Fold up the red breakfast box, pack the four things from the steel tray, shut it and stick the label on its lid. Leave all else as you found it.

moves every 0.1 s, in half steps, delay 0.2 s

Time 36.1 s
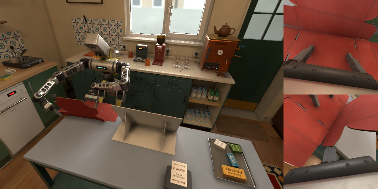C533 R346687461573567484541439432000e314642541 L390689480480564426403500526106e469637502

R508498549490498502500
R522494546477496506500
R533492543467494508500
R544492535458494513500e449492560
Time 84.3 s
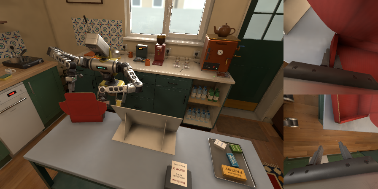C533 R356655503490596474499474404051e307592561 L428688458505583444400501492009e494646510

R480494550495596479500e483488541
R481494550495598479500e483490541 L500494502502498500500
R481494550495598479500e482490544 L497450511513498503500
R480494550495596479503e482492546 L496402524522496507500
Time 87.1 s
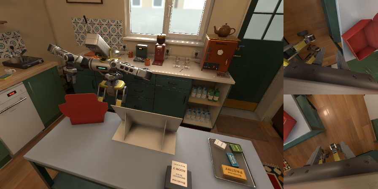C533 R344651533492598482412501547061e293593589 L438651508482597486433478429036e514624522

R500456500e501456498 L500454500e500456500
R500446500e502452500 L500444500e498450499
R500444500e502452501 L500446500e498450499
R500450500e502454500 L500452500e500454500
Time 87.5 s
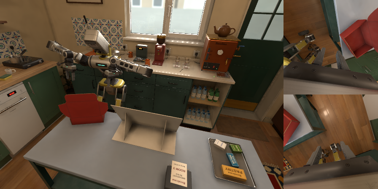C533 R344642533492598482412501547061e293585589 L438642508482597486433478429036e514617522

R500456500e501456498 L500456500e500456500
R500458500e501456498 L500456500e500456500
R500458500e502456500 L500456500e500456500
R500460500e502458500 L500460500e500458500
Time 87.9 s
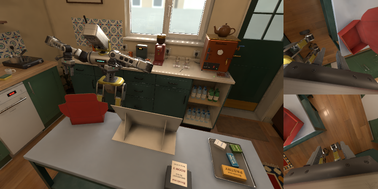C533 R344631533492598482412501547061e293575589 L438631508482597486433478429036e514606522

R500462500e500460498 L500462500e500460500
R500470500e499460496 L500470500e502462501
R500482500e500474498 L500484500e503476503
hold
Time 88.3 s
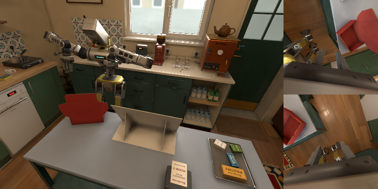C533 R344622533492598482412501547061e293566589 L438622508482597486433478429036e514597522

hold
hold
hold
hold
R500500500 B500500501
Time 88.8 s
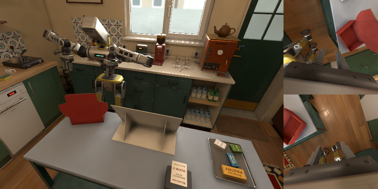C533 R344621533492598482412501547061e293562589 L438621508482597486433478429036e514594522

B501500506
B502500513
B504500520
B505500527
B505500534
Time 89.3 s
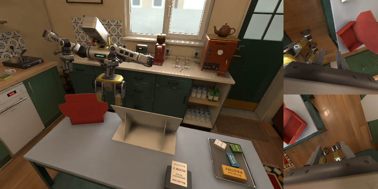C533 R345621532492598482411501546061e293562586 L440621508483597486435478428036e516594524

B506500540
R502500500 L502498502 B508500545
R502500498 B509501551
B509501557
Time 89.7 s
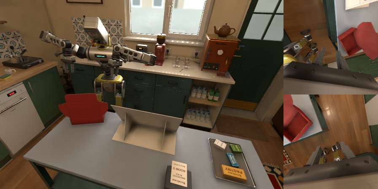C533 R352621523494598481407501537061e295562572 L448621509484597484442478421036e523594532

B510501562
L500500502 B511500566
B511500570
B512501573
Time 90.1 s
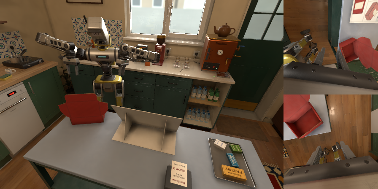C533 R366621510497598481402501520061e301562548 L463621512487597482456478413036e532594548

B513501576
B513501579
B513501581
B514501583
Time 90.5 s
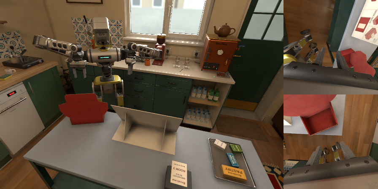C533 R386621496502598481400501498061e315562520 L481621521491597479477478405036e540594571

L502500501 B514501584
B514501583
B513501583
B513501582
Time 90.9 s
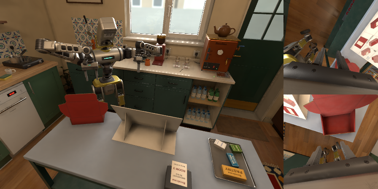C533 R413621487506598482404501473061e338562492 L498621534497597478501478402036e543594598

B513501581
B513501578
B513501576
B512501573
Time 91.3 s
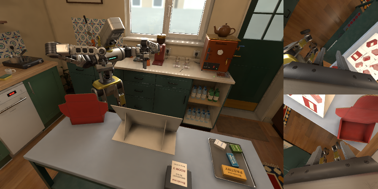C533 R441621485511598484414501450061e367562471 L511621552502597478526478406036e539594625

B511501569
B511501565
B510500560
B509500555
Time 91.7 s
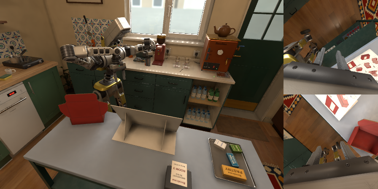C533 R465621489514598487427501432061e396562459 L519621571507597479546478414036e530594648

B508500550
B507501544
B506501538
L499500498 B506500532
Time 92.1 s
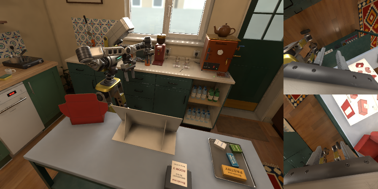C533 R483621496516598489440501420061e421562454 L522621585511597480560478423036e519594663

B505500526
R499500498 B503500519
B501500511
L500500500 B501500505
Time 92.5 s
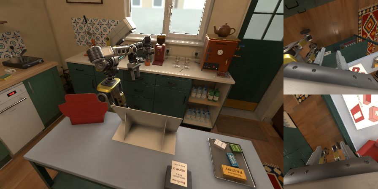C533 R493621501517598491448501414061e435562453 L523621594513597482568478430036e512594671

R498500499 B504500501
B510500499
B518500499
B527500500
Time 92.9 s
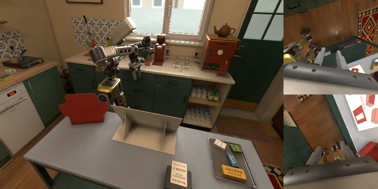C533 R495621503518598491450501413061e438562453 L523621596513597482569478431036e511594673

B535500501
B541500500
B547500500
B553500500
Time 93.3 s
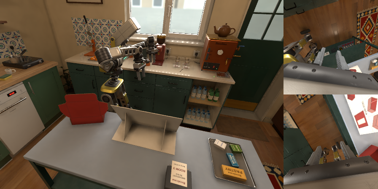C533 R505621500518598491450501413061e449563450 L534621593513597482569478431036e522594670

B558500500
B562500500
B566500500
B568500500
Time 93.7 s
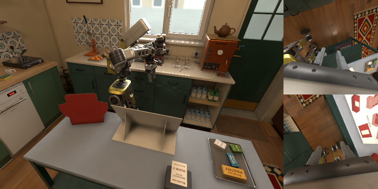C533 R528621494518598491450501413061e471563444 L556621587513597482569478431036e544594664

B569500499
B570500499
B570500500
B569500500
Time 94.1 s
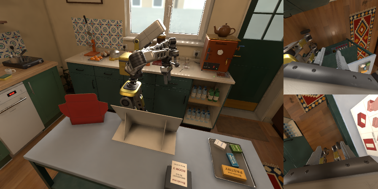C533 R556621485518598491450501413061e499562436 L585621579513597482569478431036e572594656

B567500500
B564500500
B560500500
B555500500
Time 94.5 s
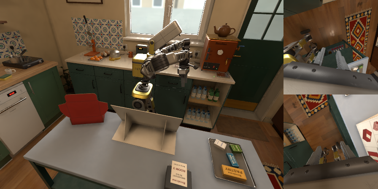C533 R586621477517598491450501413061e529562428 L614621570513597482569478431036e602594647

B549500500
B543500500
B537500500
B530500500
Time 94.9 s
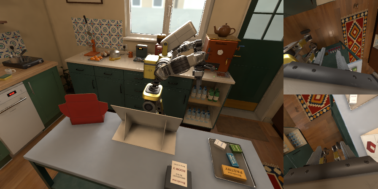C533 R610621471517598491450501413061e552562421 L638621564513598482569478431036e626594641

B522500500
B514500500
B506500500
hold
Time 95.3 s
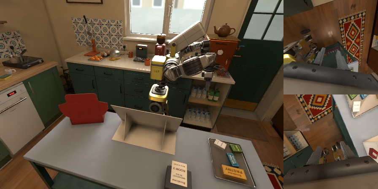C533 R623621467517598491450501413061e566562417 L651621560513598482569478431036e639594637

hold
E495500
E474500
E442500
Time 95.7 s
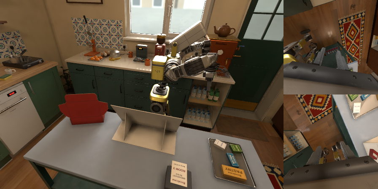C533 R624621467518598491450501413061e567562417 L652621560513597482569478431036e640594637

E411500
E394500
E396500
E417500
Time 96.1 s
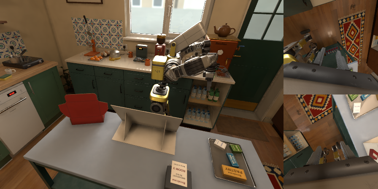C533 R624621467518598491450501413061e567562417 L652621560513597482569478431036e640594637

hold
hold
hold
hold
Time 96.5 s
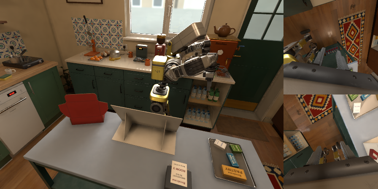C533 R624621466518598491450501413061e567562417 L652621560513597482569478431036e640594637

hold
hold
hold
R507526457498504499500
R514552413498508499500e470574457
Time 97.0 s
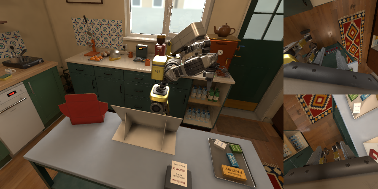C533 R624621466518598491450501413061e567563417 L652621560513597482569478431036e640594637

R514564395498510499500e464588455
R514564395497508497500e461584465
R516562399495508496500e459574474
R517564397497510497500e464574481
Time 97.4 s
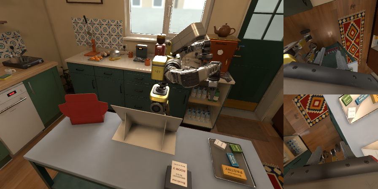C533 R627632449518598490445501416061e562575410 L652621559513597482569478431036e640594637

R515564396497510497500e468558489
R513566396495510496500e471544494
R512568401495508496500
R509574404497508497500
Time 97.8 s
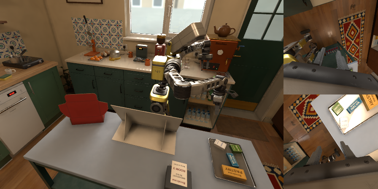C533 R630646427519597486440501420061e554590406 L652621560513597482569478431036e640594637

R504580410497508497500
R501580418497508497503
R501566433497506497500e500520497
R500548453497504497500
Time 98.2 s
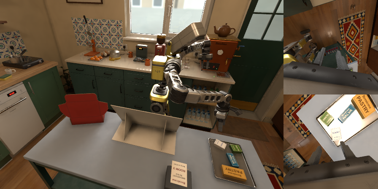C533 R631662406520597483435500424061e551596406 L652621560513597482569478431036e640594637

R499524476
R501506493
hold
hold
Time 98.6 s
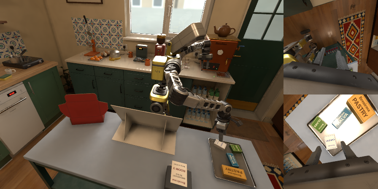C533 R631671398520596482433500425064e551599405 L652621560513597482569478431036e640594637

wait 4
R503498500
hold
hold
hold
R506544499
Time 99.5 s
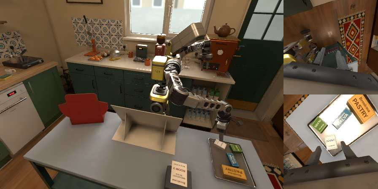C533 R632671398520596481433500426064e551599405 L652621560513597482569478431036e640594637

R510582500
R508578499
R505552497
R503528497e510514500 Le500498500
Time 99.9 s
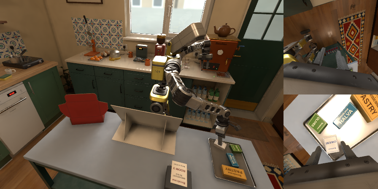C533 R633682398520596482433500425064e555600405 L652621560513597482569478431036e640594637

R501514498500502500483
hold
hold
hold
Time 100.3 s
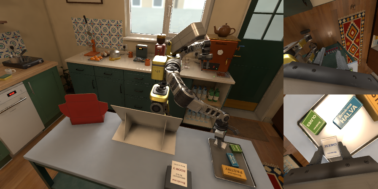C533 R634687397520596481433500426049e558602405 L652621560513597482569478431036e640594637

R499494502501500498497
R496454505
R495410509
R489394522500508500500
R482402537502520501500
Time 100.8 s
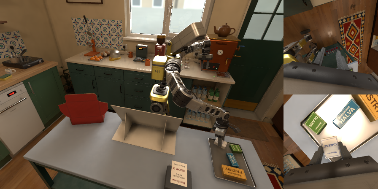C533 R633681398521596482433500426050e556601405 L653621560513598482569478431036e640594637

R473422558503536503500
R464444579503548503500
R458460592500554503500
R454470597502554501500
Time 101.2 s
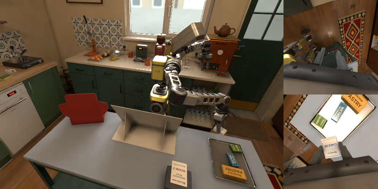C533 R628661408516596479420501440050e549599406 L652621560513597482569478431036e640594637

R453476598503554503500e526484500
R456478591503552503500e534480500
R471488557502534501500
R489498520
